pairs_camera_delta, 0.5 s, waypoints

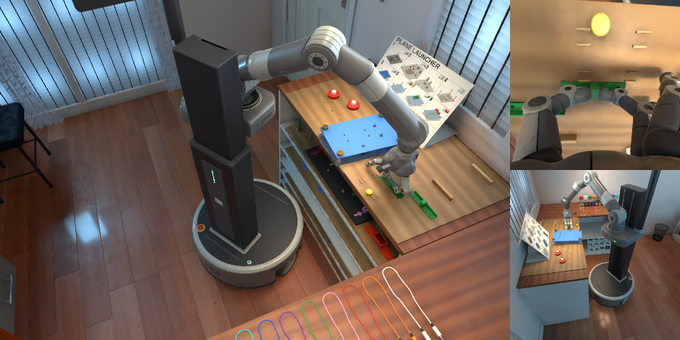R 514 51 1411, 4 62 78, -36 -72 59, 9, tips 0 -18 157, 30 113 166, 0 14 160, -30 113 166. Base. Camera 1955, -5 -65 -76

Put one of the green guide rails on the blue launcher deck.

position x=-19 y=-69 z=-14 rotation rx=+0.9 ry=+10.6 rz=+11.8 grip=-9 thumb thumb_x=+0 thumb_y=+7 thumb_z=-3 index index_x=+0 index_y=-15 index_z=+9 middle middle_x=+0 middle_y=-10 middle_z=-4 ring ring_x=+0 ring_y=-14 ring_z=+8 | base forward=+0 left=+0 turn_left=+0.0
